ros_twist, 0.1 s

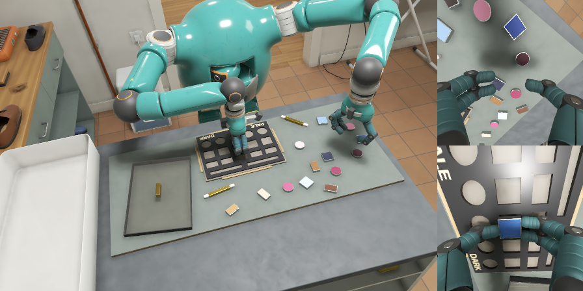R 436 -64 27, 0 0 -100, 100 1 0, 28, tips 0 -23 128, 12 22 130, -12 22 130. L 557 257 88, 0 0 -100, 87 50 0, 42, tips 0 30 130, 12 -28 130, -12 -28 130. Base. Camera 1187 -213 877, -67 8 -74, 22 97 -10

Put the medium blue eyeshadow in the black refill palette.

right_twist: {linear: {x: 0.000, y: -0.001, z: -0.020}, angular: {x: 0.00, y: 0.00, z: -0.09}}
right_gripper: {position: 0.013}
right_thumb: {thumb_x: 0.000, thumb_y: 0.000, thumb_z: 0.000}
right_index: {index_x: 0.000, index_y: 0.000, index_z: 0.000}
right_middle: {middle_x: 0.000, middle_y: 0.000, middle_z: 0.000}
left_twist: {linear: {x: 0.000, y: 0.000, z: 0.000}, angular: {x: 0.00, y: 0.00, z: 0.00}}
left_gripper: {position: 0.042}
left_thumb: {thumb_x: 0.000, thumb_y: 0.000, thumb_z: 0.000}
left_index: {index_x: 0.000, index_y: 0.000, index_z: 0.000}
left_middle: {middle_x: 0.000, middle_y: 0.000, middle_z: 0.000}
cmd_vel: {linear: {x: 0.000, y: 0.000}, angular: {z: 0.00}}
